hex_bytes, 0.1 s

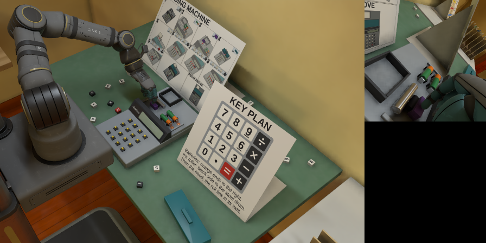R -106 1033 1028, 2 100 -1, 63 -2 -78, 23, tips 13 14 104, 12 63 104, 5 36 62. Base. Camera 1101, 1 75 66, 100 -1 0

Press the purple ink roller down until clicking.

7FD8047BA800800800A307FE7B680080D86480B800800800800800800
